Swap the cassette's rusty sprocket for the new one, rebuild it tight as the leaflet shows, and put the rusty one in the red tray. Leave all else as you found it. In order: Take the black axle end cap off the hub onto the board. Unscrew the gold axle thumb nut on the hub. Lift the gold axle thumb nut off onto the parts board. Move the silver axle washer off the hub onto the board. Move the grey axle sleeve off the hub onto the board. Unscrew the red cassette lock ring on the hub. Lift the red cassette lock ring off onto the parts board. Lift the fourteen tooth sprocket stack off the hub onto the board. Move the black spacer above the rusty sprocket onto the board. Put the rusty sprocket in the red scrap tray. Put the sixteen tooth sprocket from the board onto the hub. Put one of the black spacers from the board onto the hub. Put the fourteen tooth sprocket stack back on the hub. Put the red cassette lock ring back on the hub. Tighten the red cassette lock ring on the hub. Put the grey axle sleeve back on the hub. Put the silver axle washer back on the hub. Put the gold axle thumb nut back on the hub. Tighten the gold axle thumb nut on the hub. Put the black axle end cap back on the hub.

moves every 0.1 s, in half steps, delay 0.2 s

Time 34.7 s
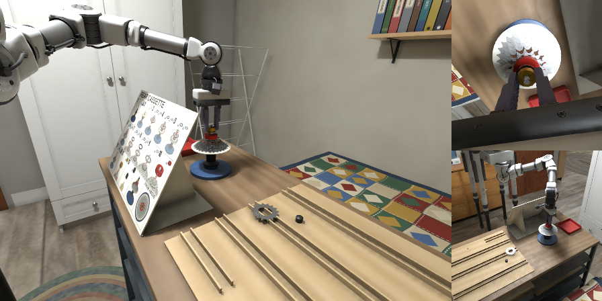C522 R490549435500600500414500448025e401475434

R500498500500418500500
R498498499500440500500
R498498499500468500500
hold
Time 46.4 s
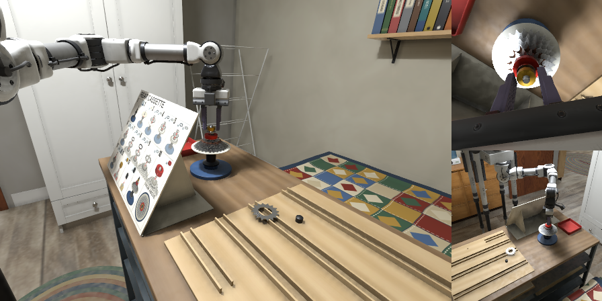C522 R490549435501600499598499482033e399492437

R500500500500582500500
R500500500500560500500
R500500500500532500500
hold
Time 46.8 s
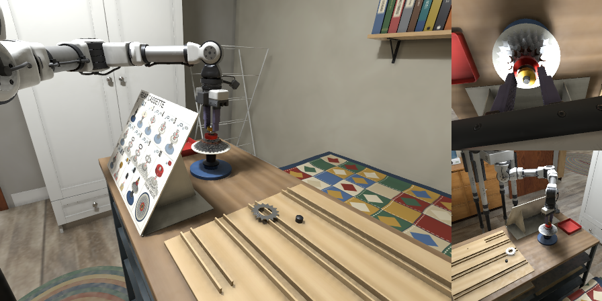C522 R490549435500600499562499422033e399495437

R500500500500502500500
R500500500500500500467
hold
hold
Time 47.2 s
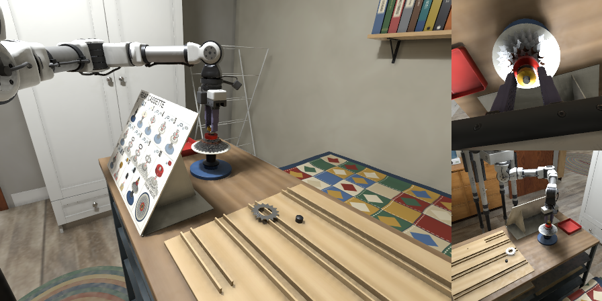C522 R490549435500600499550499413033e400495437

hold
hold
hold
hold
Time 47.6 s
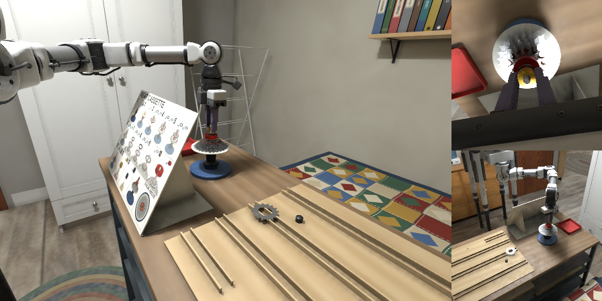C522 R489549435500600499550499414025e399495437

hold
R501500498500478500500
R501500498500452500500
R501500498500426500500
R501498498500406500500
R501498498500398500500
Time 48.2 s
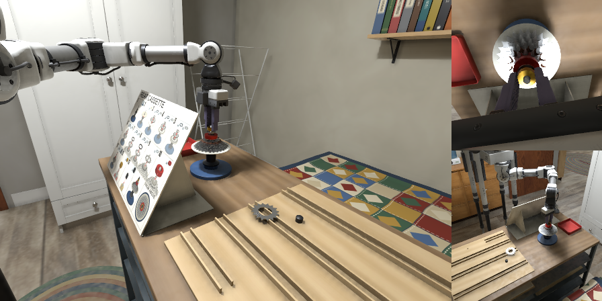C522 R489549435500600499569499428025e399495437

R501498498500396500500
R501498498500394500500
R501498498500394500500
R501498498500394500500
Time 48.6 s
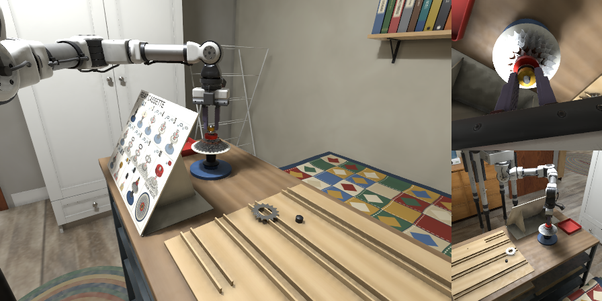C522 R489548436501600499600499495025e399493437

R501498498500394500500
R501498498500394500500
R503498499500396500500
R503498499498396499500
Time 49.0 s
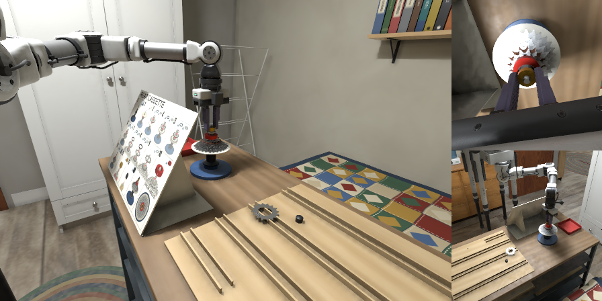C522 R489548435501600500574500568025e399490437

R503498499498394499500
R503498499500394500500
R503498499498396499500
R503498499498396499500
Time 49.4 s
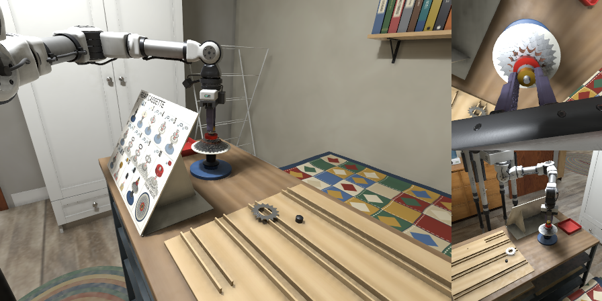C522 R489548435501600500504500600025e399487436

R503498499500394500500
R503498499498394499500
R503498499498396499500
R502498501500396500500
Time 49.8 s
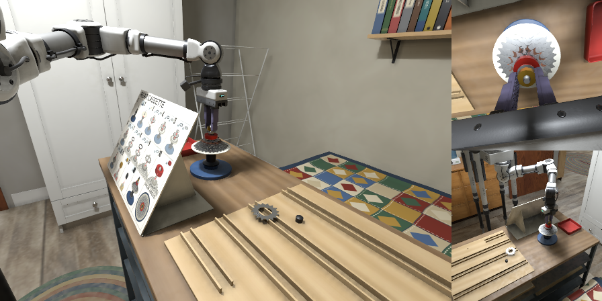C522 R489548435500600500432500574025e399484436

R502498501500394500500
R500498500500394500500
R500498500500396500500
R500498500500396500500
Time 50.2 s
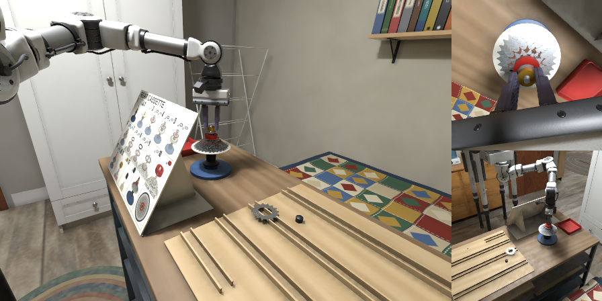C522 R489548435500600500400500504025e400479435

R500498500500394500500
R500498500500394500500
R500498500500398500500
R500498500500418500500
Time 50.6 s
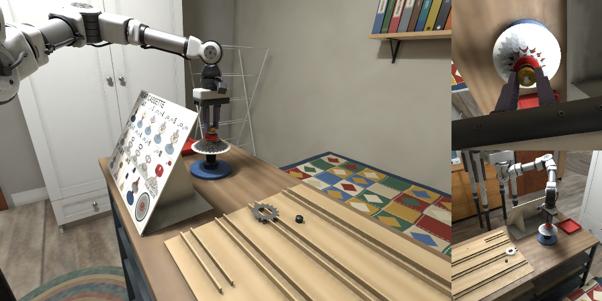C522 R490548435500600500426500432025e401474433

R500498500500440500500e502492496
R498498499500468500500
hold
R498498499500498500500
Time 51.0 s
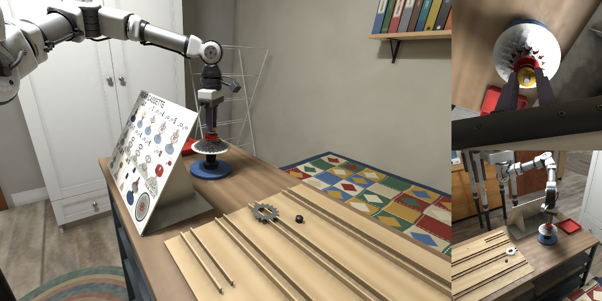C522 R490548435500600500473500404025e402471432

hold
hold
R498498499500502500514
R498498499500502500508
hold
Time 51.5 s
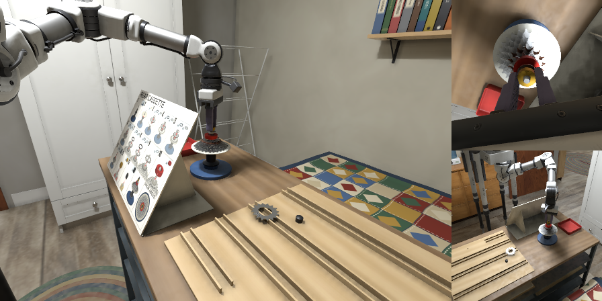C522 R490548435500600500475500403025e401471432

hold
R500500500500504500500
R502502501500522500500
R500502500500544500500
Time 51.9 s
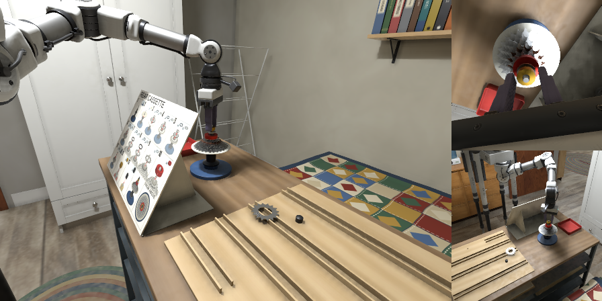C522 R489548435500600500474500403032e401470432

R500500500500572500500
R500500500500594500500
R500500500500602500500
R500500500500604500500
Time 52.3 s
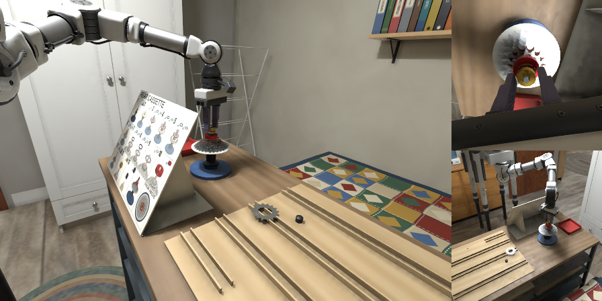C522 R490548435500600500437500422033e401473433

R500500500500606500500
R500502500500606500500
R502500501500604500500e497528507
R500500500500604500500
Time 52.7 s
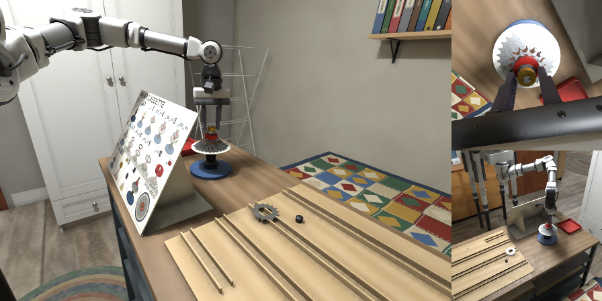C522 R490548435500600500401500489033e400477434

R500502500500604500500
R500500500501606498500
R500500500500606500500
R500500500500604500500
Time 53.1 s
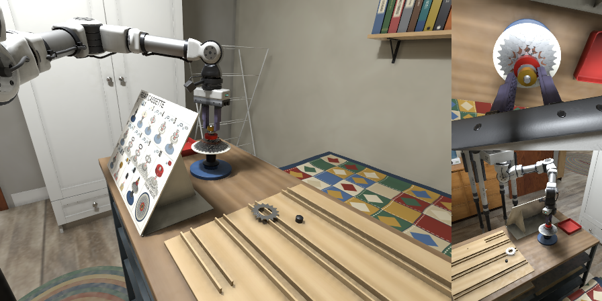C522 R490548435500600500422500562033e400482435

R502500501500604500500
R500502500500604500500
R500502500500606500500
R500500500500606500500
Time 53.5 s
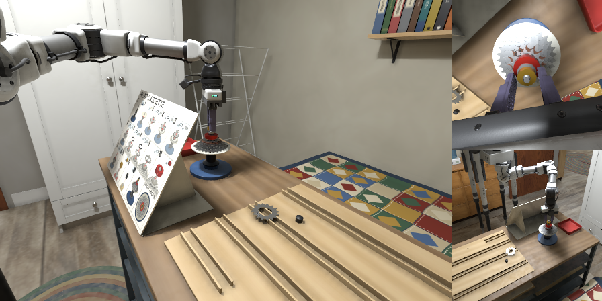C522 R490548435500600500489500599033e399486436

R500500500500604500500
R500500500500600500500e501518503
R500500500500584500500
R500500500500560500500
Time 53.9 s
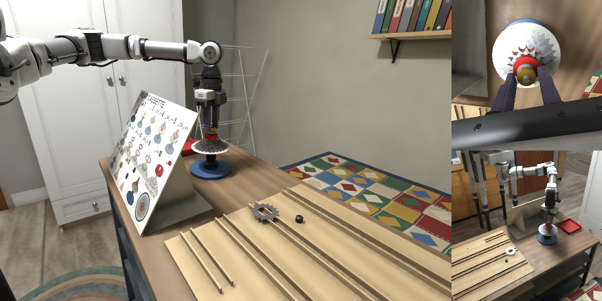C522 R490548435501600500562500579033e399488437

R500500500500532500500
hold
hold
R500500500500500500467
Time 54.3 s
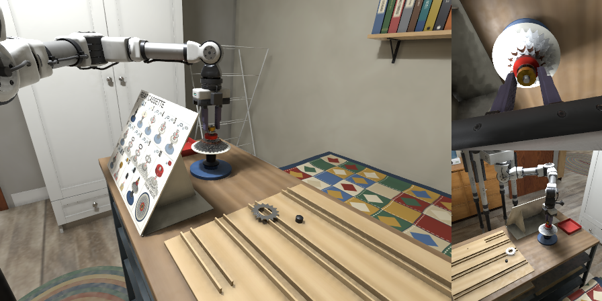C522 R490548435501600499587500550033e399491437

hold
hold
hold
hold
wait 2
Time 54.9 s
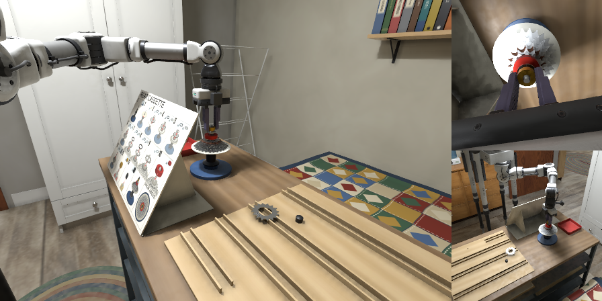C522 R489548435500600499587500550025e399491437

hold
R500500500500478500500
R500500500500452500500
R500500500500426500500
R500498500500406500500
R500498500500398500500
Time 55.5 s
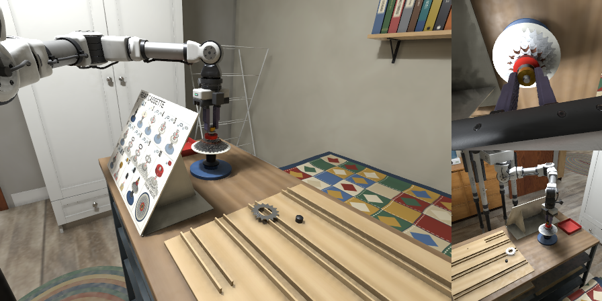C522 R490548435501600499572500569025e399490437

R500498500500396500500
R500498500500394500500
R500498500500394500500
R500498500500396500500
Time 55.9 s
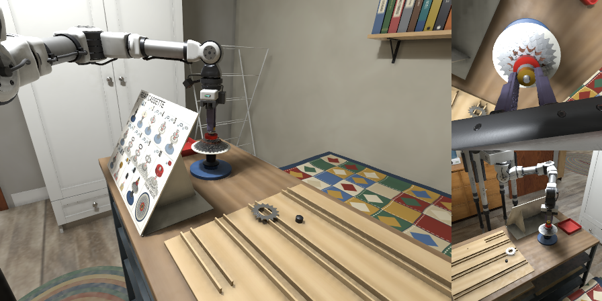C522 R490548435501600500504500600025e399487436

R501498498500396500500
R501498498500394500500
R501498498498394499500
R501498498498396499500
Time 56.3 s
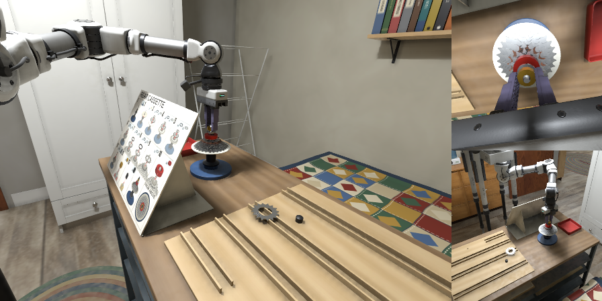C522 R490548435500600500432500574025e399484436

R501498498500396500500
R501498498500396500500
R501498498498394499500
R501498498498394499500e502486496
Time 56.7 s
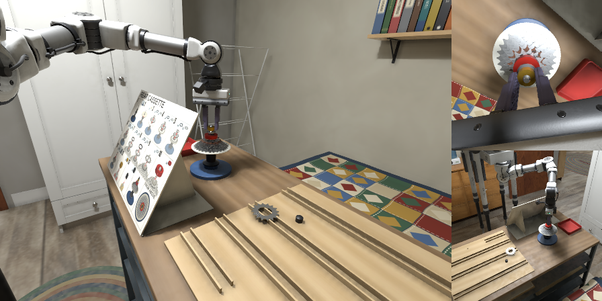C522 R490548436500600500400500504025e400479435

R501498498500396500500
R501498498500396500500
R501498498498398499500
R501498498500416500500
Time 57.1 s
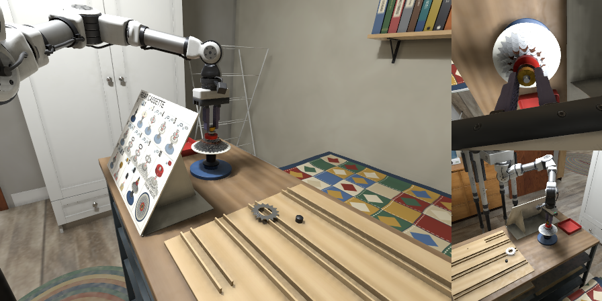C522 R489548435500600500426500433025e401475434

R501498498500440500500
R501498498498468499500
R501496498
hold
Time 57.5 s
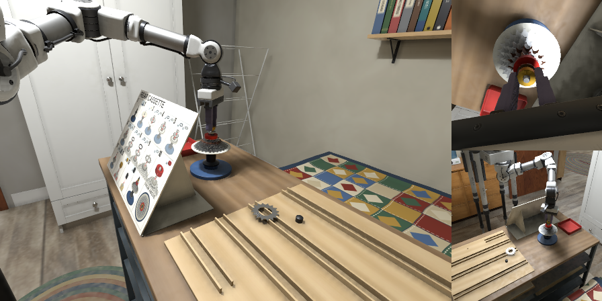C522 R490548435500600500473500404025e401471432

hold
R500500500
R500500500500500500500
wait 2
R500472500
R504448495500502500500
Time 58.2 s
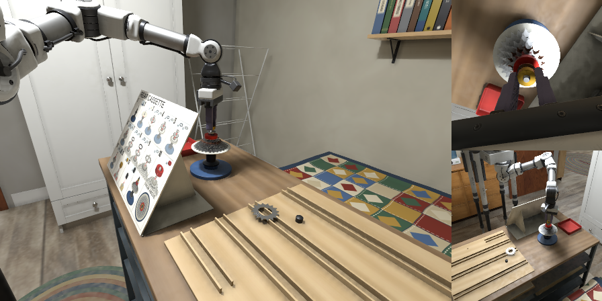C522 R490548435501600499475499403025e401471432

R526446472500508500500
R553464447500514500500
R570490429500516500500
R576514423500516500500
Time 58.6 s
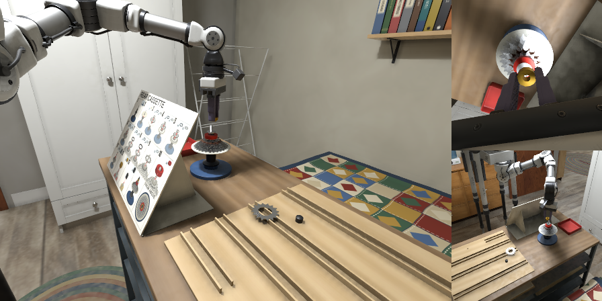C522 R493538431501600499471499404025e403467431

R576526423500518500500
R576530423500518500500e586526487
R575532420500518500500e585530482
R576530423501516498500
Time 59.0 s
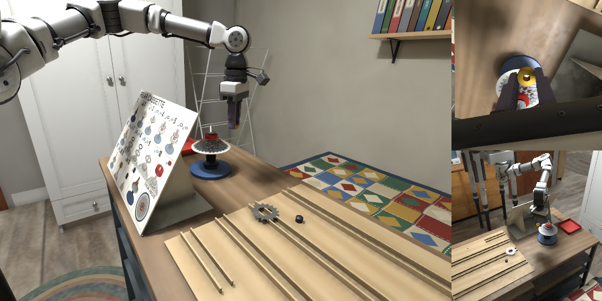C522 R510541415500600499459499409025e419468428

R576530423501516498500
R574530422501518498500
R574534422500518500500
R572540425500518500500
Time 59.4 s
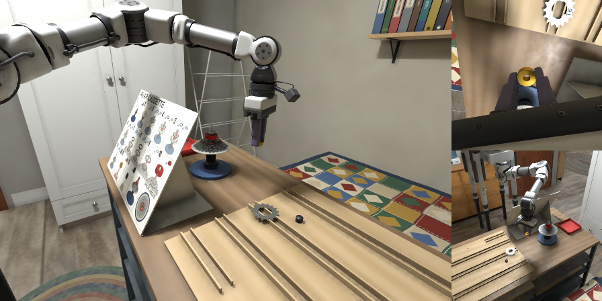C522 R526548398500600499448499415025e438474423

R567556432501518498500
R558570441501518498500
R543586454501516498500
R528596469499516497500
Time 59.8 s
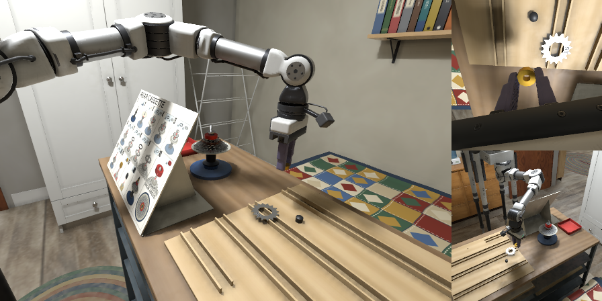C522 R541558382500600499436499423025e456482413

R514590484498512499500
R505576494500508500500
R500554500
R500534500
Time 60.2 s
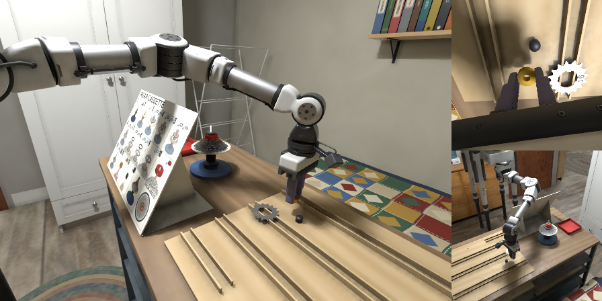C522 R546578376500600499429499430025e465494406

R499516502
hold
hold
R500502500500500500514
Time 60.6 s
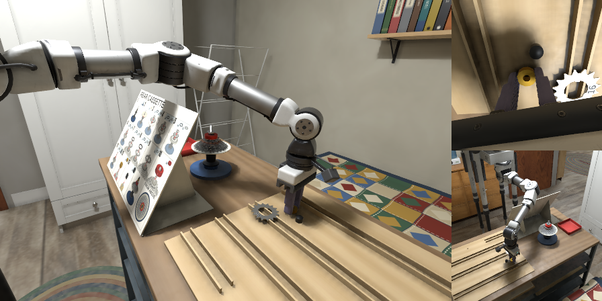C522 R546584376500600500428500430025e466498406

R500502500500500500511
hold
hold
hold
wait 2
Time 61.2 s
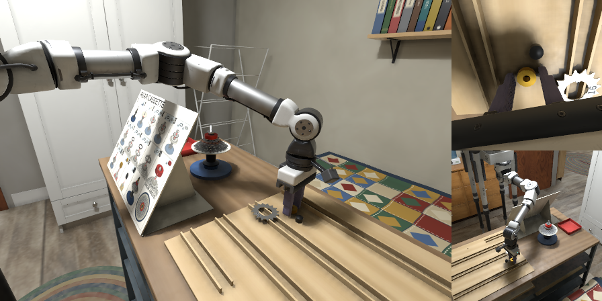C522 R546584376500600500428500430036e466498406

hold
R500474500
R499446502
R497420505500498500500
R490408511500496500504
R477404525500496500500
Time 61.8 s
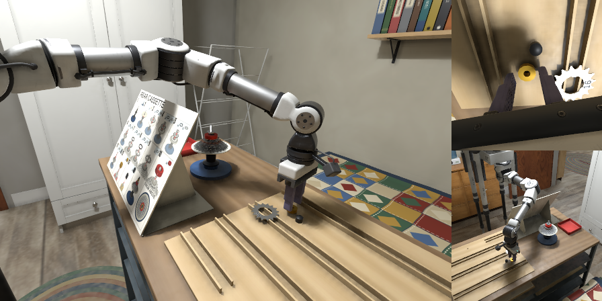C522 R547578376501600500428500430036e465495406

R462412540499496502500
R449428553499494502500
R440444563500494500500e432466548
R432458570500496500500
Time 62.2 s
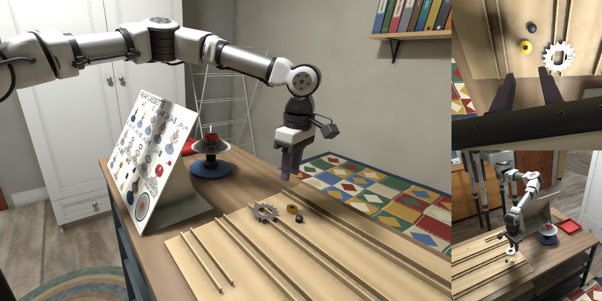C522 R542559381501600500430500428036e458483411

R431466574499496502500
R428470575499494502500
R428470575
R428472575500496500500
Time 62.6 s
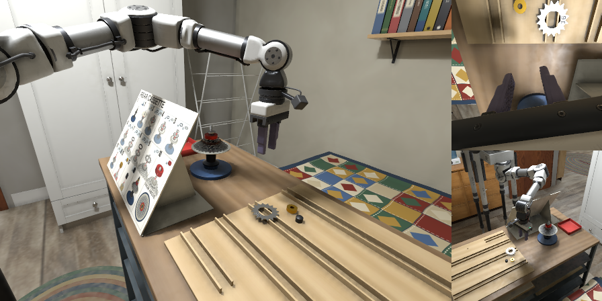C522 R528549396501600500433500426040e442476421

R429472573499494502500
R428472575499494502500
R428472575500496500500
R428476575500496500500
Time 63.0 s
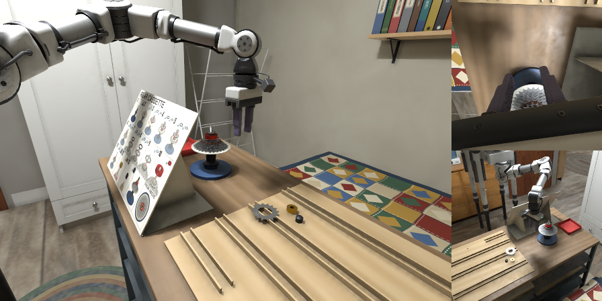C522 R512542412501600499436500423040e424471428

R431480574499494502500e424512516
R439494564e436534519
R450512552500496500500e449530514
R470524530e472518507
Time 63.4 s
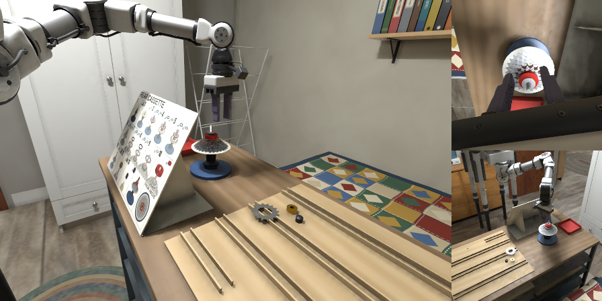C522 R496537428501600499439500421040e406469431

R489528510e493514506
R500520500
hold
R500502500
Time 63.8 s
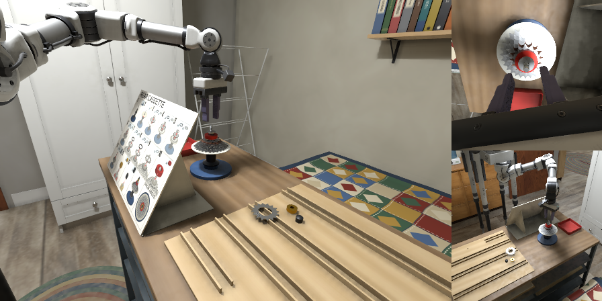C522 R489541435501600499440500420040e399475433

hold
R500502500
R500520500
R501538498
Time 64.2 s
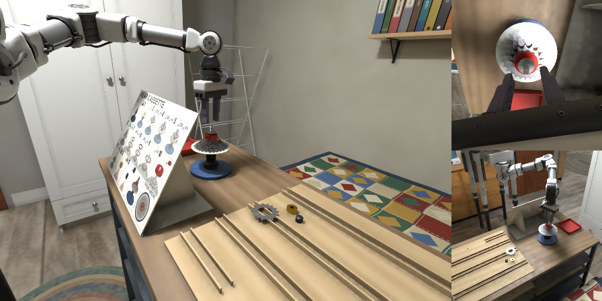C522 R489542435501600499440500420040e399475434

R501542498
R501534498499500502500
R500518500
hold
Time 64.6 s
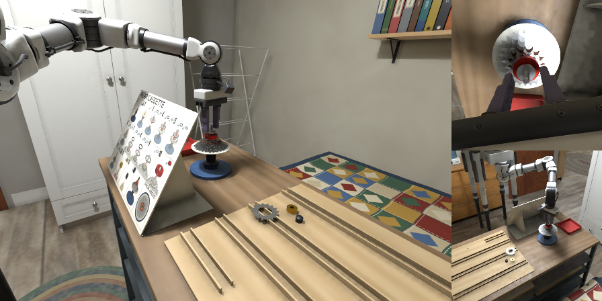C522 R489549435500600499440500420040e400478434

hold
hold
R500500500500500500460
hold
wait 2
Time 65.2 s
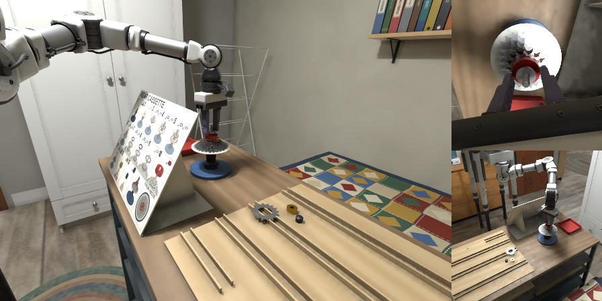C522 R489551435500600499440499420040e400479435

hold
hold
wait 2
R500476500
R503452497
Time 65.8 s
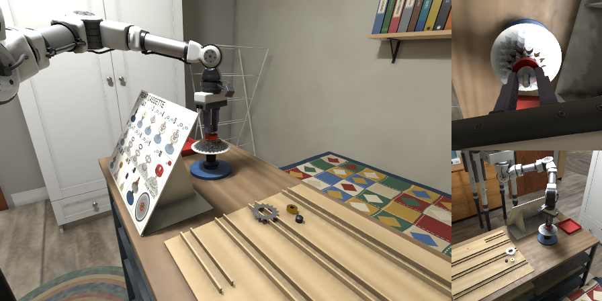C522 R489551435500600499440499420026e400479435

R517440483
R534444465500504500500
R555474448
R567508436500504500500
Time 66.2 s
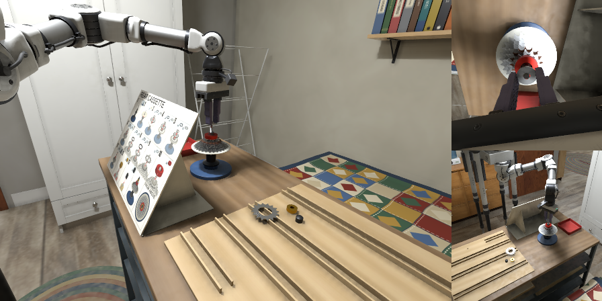C522 R492541433500600499440499420026e401475434

R572528430500506500500
R572532430501506498500
R570536429501506498500
R570536429500506500500e579528482
